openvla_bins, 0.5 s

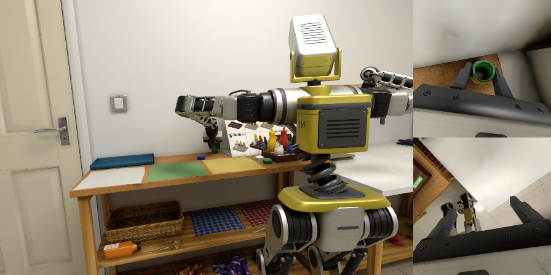R 720 -70 1019, 4 99 15, 98 0 -22, 110. L 50 58 1384, 14 66 74, 98 -1 -18, 43. Base. Camera 301, -4 -99 -15

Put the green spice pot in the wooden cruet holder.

128 128 128 128 128 128 255 121 96 88 128 121 127 81 128 128 128
